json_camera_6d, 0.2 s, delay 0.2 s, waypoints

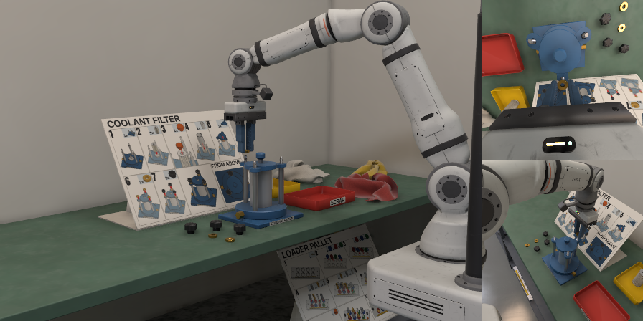R 12 -35 1608, 1 99 15, -73 11 -67, 21. Camera 401, -1 -99 -16
{"arm": {"position": [0.012, -0.035, 1.608], "rotation": [0.679, 0.108, -0.726, -0.734, 0.111, -0.670], "gripper": 0.021}}

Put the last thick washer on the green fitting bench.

{"arm": {"position": [-0.008, -0.049, 1.571], "rotation": [0.739, 0.094, -0.667, -0.674, 0.115, -0.730], "gripper": 0.016}}
